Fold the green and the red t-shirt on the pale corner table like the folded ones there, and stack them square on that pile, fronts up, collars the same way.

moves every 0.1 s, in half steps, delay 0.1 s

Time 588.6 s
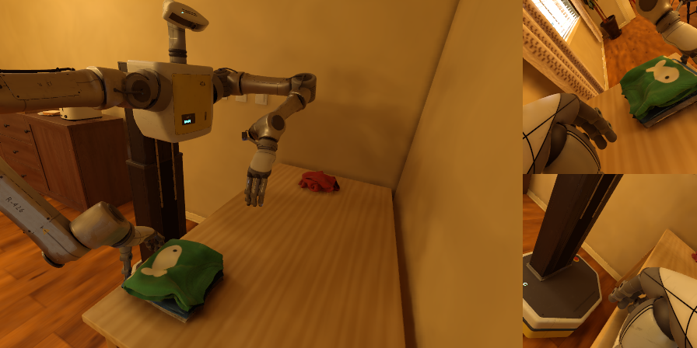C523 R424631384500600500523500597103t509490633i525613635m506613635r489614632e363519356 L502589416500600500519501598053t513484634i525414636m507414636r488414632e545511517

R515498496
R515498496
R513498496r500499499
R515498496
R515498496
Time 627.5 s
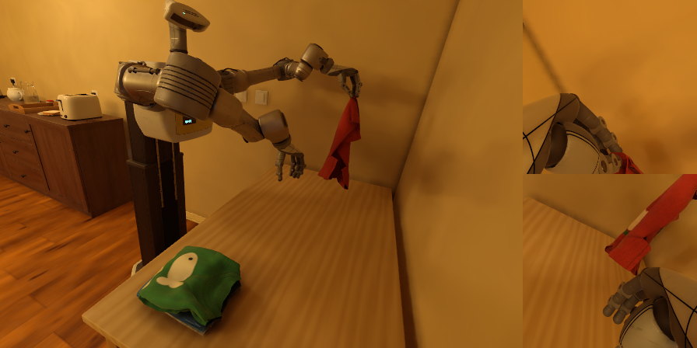C523 R531586458500600500577500564053t513516634i525585636m506585635r489586631e465509371 L597510512543588482410542493000t519450632i525437636m507440635r489444631e530492605

L497430476503524482500t502477488
L497430476503524482500t502477488e496486499
L498436478502522485500t502477488e496486499
L498458486501514489500t502477488
Lt502477488
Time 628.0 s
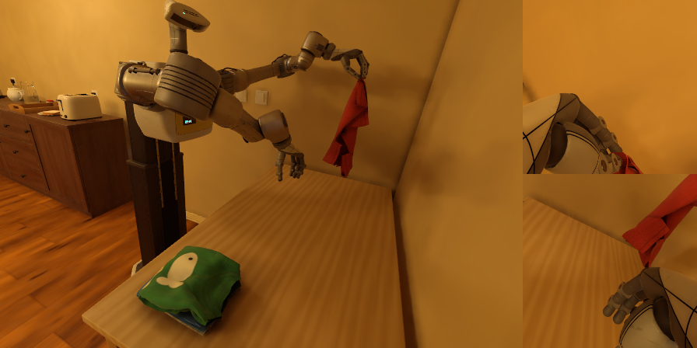C523 R531586458500600500577500564053t513516634i525585636m506585635r489586631e465509371 L598493506551583475417554511000t519450632i525437636m507440635r489444631e529489606

Lt502477488
Lt502477488
Lt502477488
Lt502477488
L496496499t502477488
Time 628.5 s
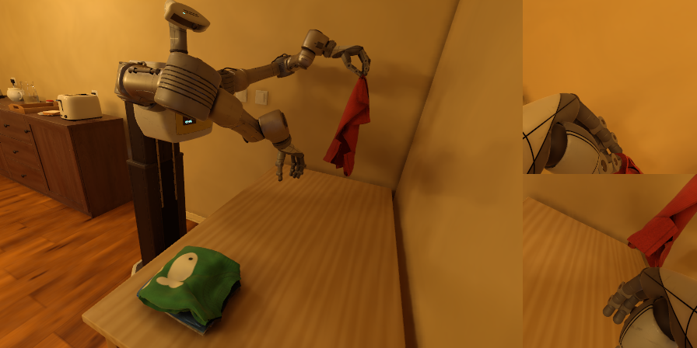C523 R531586458500600500577500564053t513516634i525585636m506585635r489586631e465509371 L598493506551582475418555512000t519450632i525437636m507440635r489444631e529489606

Lt502477488
Lt502477488
Lt502477488
Lt502477488
Lt502477488
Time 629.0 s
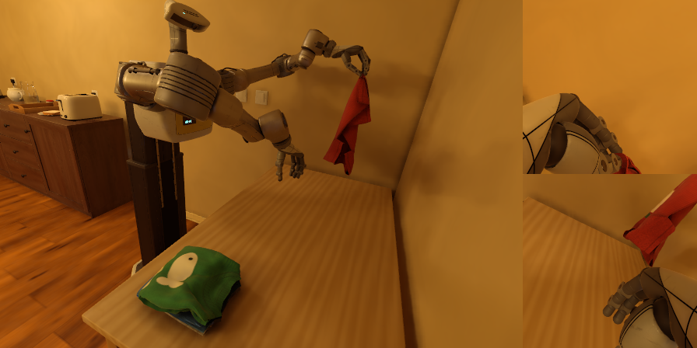C523 R531586458500600500577500564053t513516634i525585636m506585635r489586631e465509371 L598493506551582475418555512000t519450632i525437636m507440635r489444631e528489606

R498498499499500498500 Lt502477488
R499490498505502495500 Lt502477488
R501478496510502491500 Lt502477488
R504470491515502486500 Lt502477488
R505464488518502483500 Lt502477488
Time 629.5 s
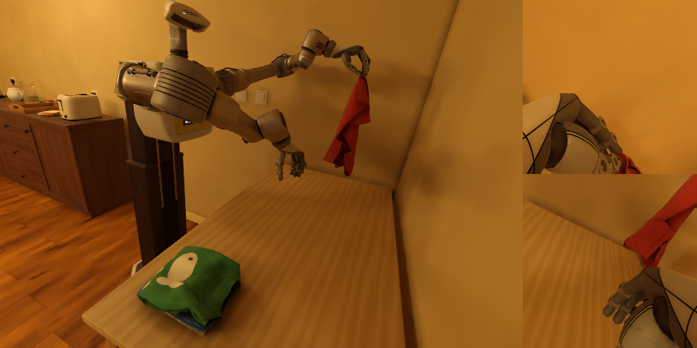C523 R532584458504600504577494563053t513516634i525585636m506585635r489586631e461511367 L598493506551582474418555512000t519450632i525437636m507440635r489444631e529489606

R506462490521504480500 Lt502477488
R508458490523504479500 Lt502477488
R507458488525504479500 Lt502477488
R508456490527504476500 Lt502477488
R509456489527504476500 Lt502477488
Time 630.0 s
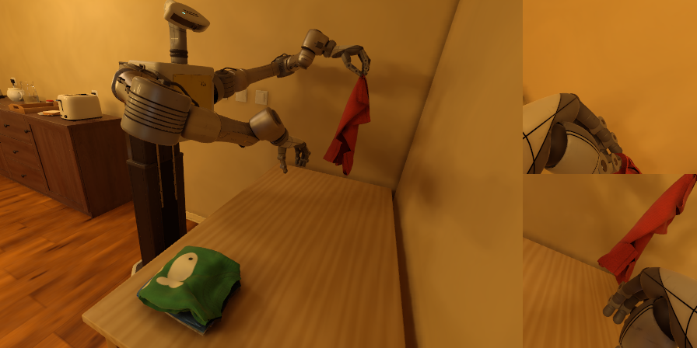C523 R535573456522595523576469557053t513516634i525585636m506585635r489586631e449524360 L598493506551582474418555512000t519450632i525437636m507440635r489444631e528489606

R509454487527504476500 Lt502477488
R509456487527504476500 Lt502477488
R508460490525504477500 Lt502477488
R508462492523504477500 Lt502477488
R508464492521504480500 Lt502477488
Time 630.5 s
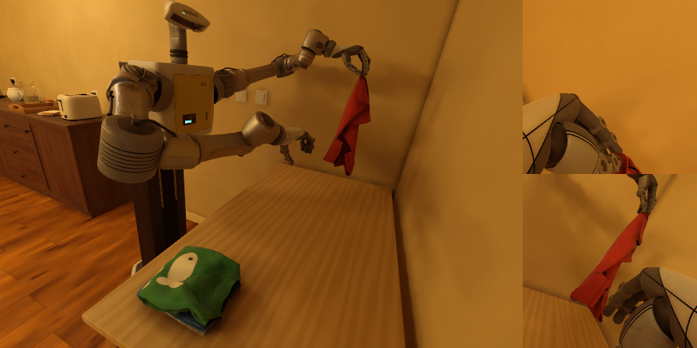C523 R538562454541581541568443545053t513516634i525585636m506585635r489586631e439542359 L598493506551582475418555512000t519450632i525437636m507440635r489444631e529489606

R507468494518502483500 Lt502477488
R505474495517502485500 Lt502477488
R503484495 Lt502477488
Lt502477488
Rm500501500 Lt502477488
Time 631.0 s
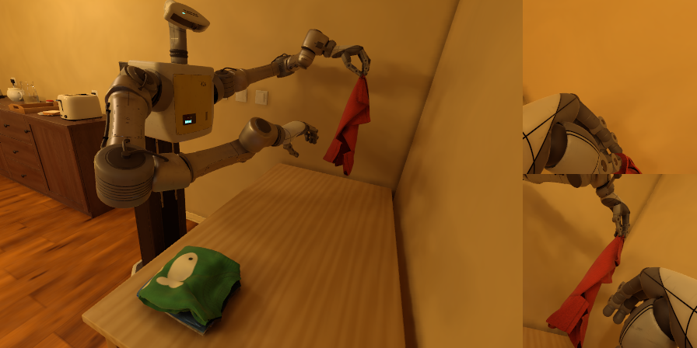C523 R540555452551570549561430536053t513516634i525585636m506585635r489586631e435552361 L598493506551582475418555512000t519450632i525437636m507440635r489444631e529489606

Lt502477488
Lt502477488
Lt502477488
Lt502477488
Lt502477488
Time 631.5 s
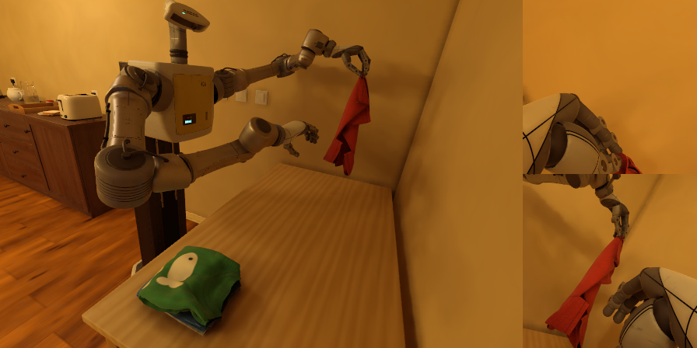C523 R541555453551570549561430536053t513516634i525585636m506586635r489586631e435552361 L598493506551582475418555512000t519450632i525437636m507440635r489444631e529489606

Lt502477488
Lt502477488
Rm500499500 Lt502477488
R501496502502502499500t500501500r500499500 L496498499500504500500t502477488
R507490502504504501500i500499500r500499500 L496498499500512500500t502477488
R513486503507506504500t500502500i500498500 L496498501502518501500t502477488
R515484502510508506500t500508499i500495499m500498499r500498500 L496498501502524501500t502477489
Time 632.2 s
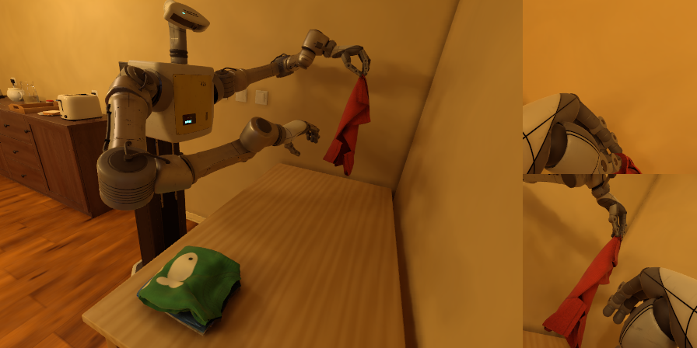C523 R542554453552569550563430533052t513517634i525585636m506585635r489585631e436553362 L598493505549582472418555518000t519450632i525437636m507440635r489444631e527489608

R518482503510510506500t500501500i500499500m500499500 L496500499502526501500t502477489
R519480503510510506500t500507499i500496499m500497499r500498500 L496500499502530501500t502477488
R523478502510510506500t500498500i500501500m500498500 L496500499503532503500t502477488i497520492r500501500
R524478504512512507500t500499500m501500500 L496500499503534503500t502477488
R524478504512512507500t500499500i500501500m500501500r500499500 L498500499505534503500t502477488
